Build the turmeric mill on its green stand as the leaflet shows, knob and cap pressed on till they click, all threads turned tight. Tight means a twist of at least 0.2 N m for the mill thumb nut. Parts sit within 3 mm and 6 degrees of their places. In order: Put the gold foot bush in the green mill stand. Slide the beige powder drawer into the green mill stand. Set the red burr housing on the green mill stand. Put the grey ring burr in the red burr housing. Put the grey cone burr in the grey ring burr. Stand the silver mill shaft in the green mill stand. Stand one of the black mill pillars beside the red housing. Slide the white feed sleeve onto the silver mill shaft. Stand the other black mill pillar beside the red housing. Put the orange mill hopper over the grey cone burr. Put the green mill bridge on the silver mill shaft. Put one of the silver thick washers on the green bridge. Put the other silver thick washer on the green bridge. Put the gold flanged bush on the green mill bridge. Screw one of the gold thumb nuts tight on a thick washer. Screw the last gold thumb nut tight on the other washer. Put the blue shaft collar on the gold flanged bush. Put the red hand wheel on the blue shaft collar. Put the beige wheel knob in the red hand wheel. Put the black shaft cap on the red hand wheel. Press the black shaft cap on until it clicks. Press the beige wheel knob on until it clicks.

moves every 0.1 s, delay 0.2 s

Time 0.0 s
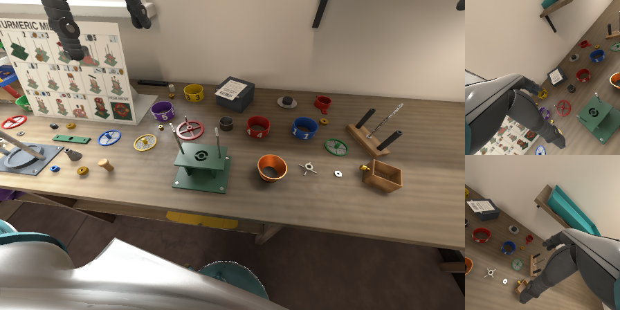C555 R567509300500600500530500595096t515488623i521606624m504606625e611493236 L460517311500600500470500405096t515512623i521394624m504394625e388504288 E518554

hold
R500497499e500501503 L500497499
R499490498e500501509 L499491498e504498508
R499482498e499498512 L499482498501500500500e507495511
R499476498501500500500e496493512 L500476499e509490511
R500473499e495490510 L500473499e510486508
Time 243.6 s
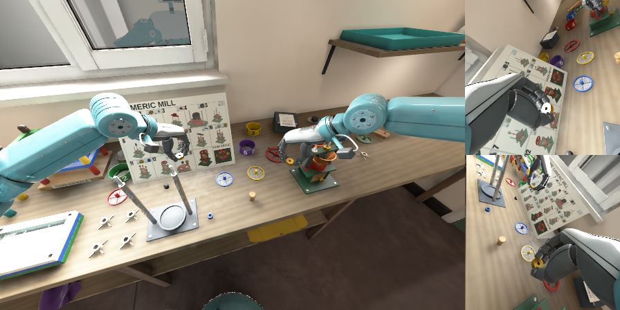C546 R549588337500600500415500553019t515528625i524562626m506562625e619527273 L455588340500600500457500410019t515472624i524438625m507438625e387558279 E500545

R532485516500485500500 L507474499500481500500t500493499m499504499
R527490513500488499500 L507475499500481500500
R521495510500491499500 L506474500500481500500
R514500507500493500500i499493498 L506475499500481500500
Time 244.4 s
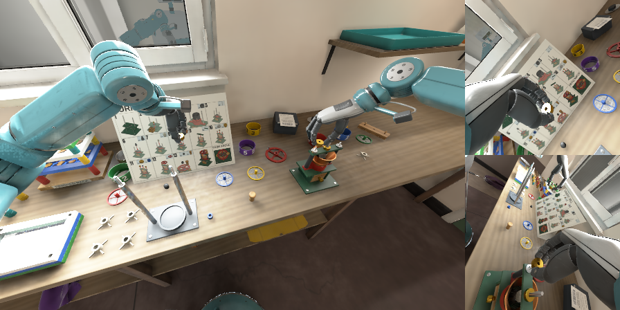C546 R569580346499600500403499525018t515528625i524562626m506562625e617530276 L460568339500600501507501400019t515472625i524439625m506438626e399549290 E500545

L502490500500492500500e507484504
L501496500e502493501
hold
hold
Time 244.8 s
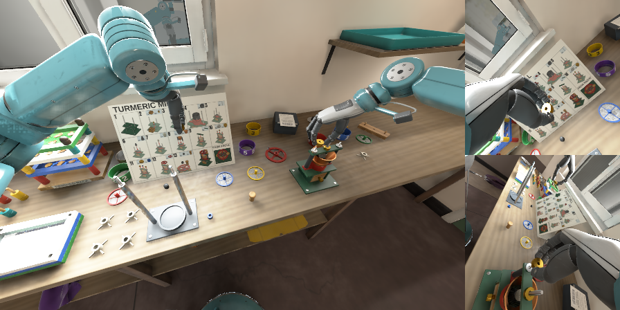C546 R570580346500600501403499525018t515528625i524562626m506562625e617530276 L462560339500600501527501404019t515472625i524439625m506438626e404539294 E500545

hold
R500501500
R499502501499500500500
R499503501
R499504501499500499500
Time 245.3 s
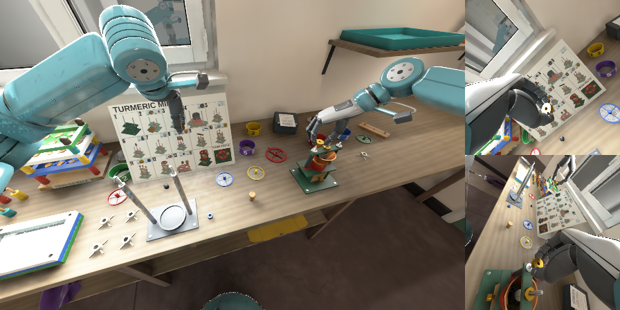C546 R570581346500600501403500525018t515528625i524562626m506562625e616530276 L462560339500600501527501404019t515472625i524439625m506438626e404539294 E500545

R499505501
R500505500
R500504500499500500500
R500504500
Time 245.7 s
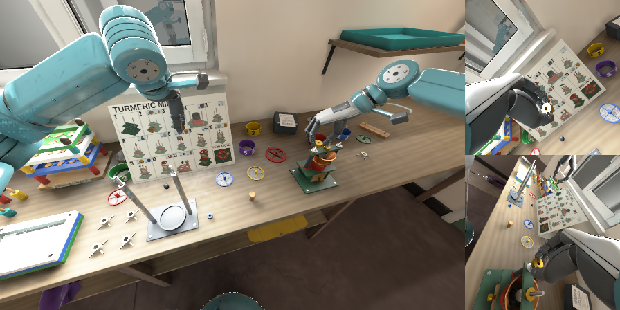C546 R569583347501600499403501525018t515528625i524562626m506562625e616531277 L462560339500600501527501404019t515472625i524439625m506438626e404539294 E500545

R500505500
R500505500
R500505500
R500505500
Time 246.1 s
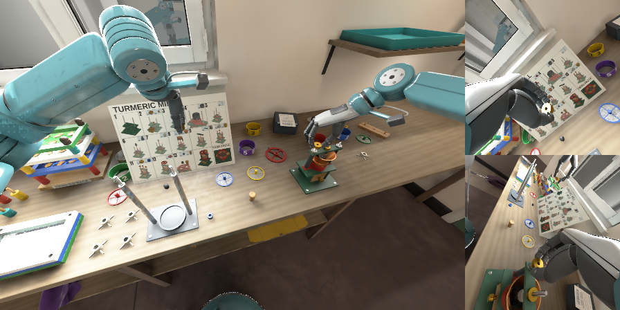C546 R569585347501600498403501525018t515528624i524562626m506562625e616532278 L462560339500600501527501404019t515472625i524439625m506438626e404539294 E500545

R500504500t501506499i499495499m500499500
Rt500501500i500499500
Rt500499500i500501500m500501500
Rt500499500i500502500m500502500
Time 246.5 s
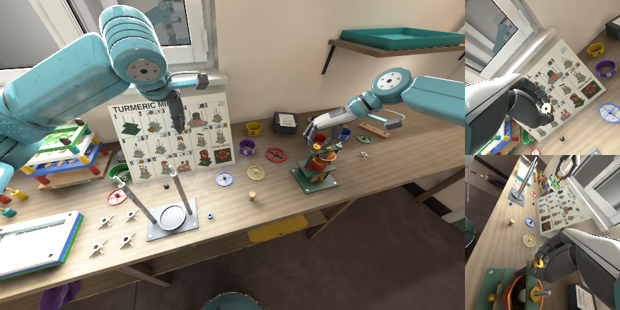C546 R569586347501600499403501525019t515528625i524562626m506562625e616532278 L462560339500600501527501404019t515472625i524439625m506438626e404539294 E500545

Rt500498500i500502500m500503500
Rt500498500i500503500m500503500
Rt500493500i500509500m500508500
Rt500495500
Rm500506500
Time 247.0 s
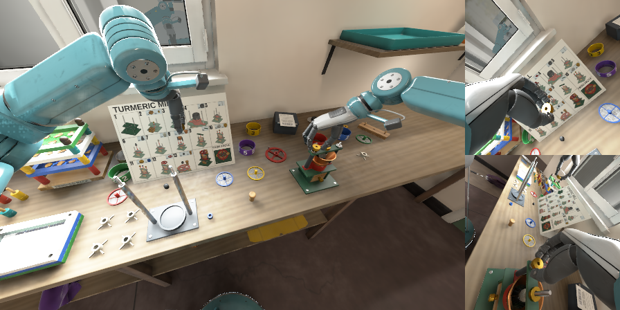C546 R569586347501600499403501525025t515525625i524565626m506565625e616532278 L462560339500600501527501404019t515472625i524439625m506438626e404539294 E500545

hold
Ri500501499
Rt501500500i500500499
hold
Lt501492498i499502500
hold
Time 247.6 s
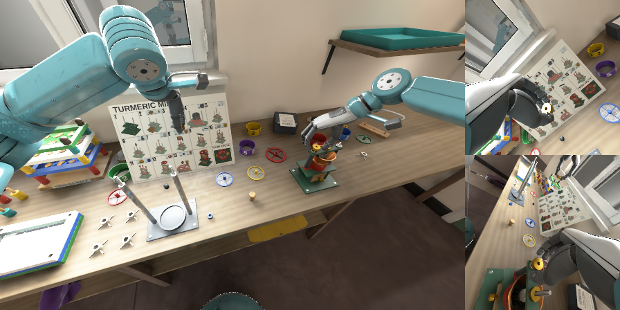C546 R569586347501600499403501525037t515521625i524572625m506572625e616532278 L462560339500600501527501404019t515472625i524439625m506438626e404539294 E500545

hold
R496502501501500500500
R492504502
R490503499501500501500
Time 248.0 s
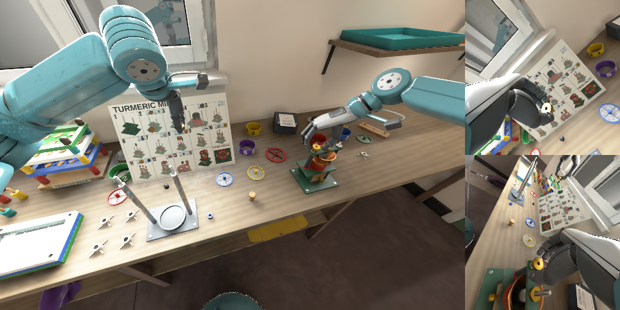C546 R569586347501600499403501525037t515521625i524572625m506572625e616532278 L462560339500600501527501404019t515472624i524438626m506438626e404539294 E500545

R491501495
R491500494t500503499
R490500495t501506499e500494499
R489500498t501508499e498496502
